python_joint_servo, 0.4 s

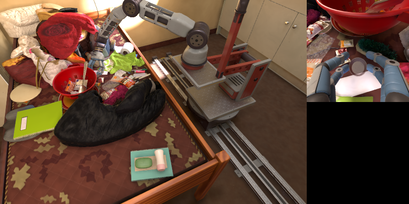R joints 41 67 71 54 59 -40, 945 -313 641, 44 54 -72, 79 -62 1, 39, tips 19 -28 147, 18 28 146, -18 29 147, -18 -29 147. Torso joints 266. Base. Camera 974 846 1504, -26 -62 -74, -92 40 -1
arm.servo_j([0.714, 1.169, 1.246, 0.950, 1.025, -0.694])
arm.gripper.move(0.039)
arm.move_thumb(0.019, -0.028, 0.147)
arm.move_index(0.018, 0.028, 0.146)
arm.move_middle(-0.018, 0.029, 0.147)
arm.move_ring(-0.018, -0.029, 0.147)
torso.move(0.266)
base.move(0.000, 0.000, 0.000)

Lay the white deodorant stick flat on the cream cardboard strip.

arm.servo_j([0.724, 1.146, 1.316, 0.967, 1.004, -0.742])
arm.gripper.move(0.040)
arm.move_thumb(0.019, -0.028, 0.146)
arm.move_index(0.018, 0.028, 0.147)
arm.move_middle(-0.018, 0.024, 0.146)
arm.move_ring(-0.018, -0.024, 0.146)
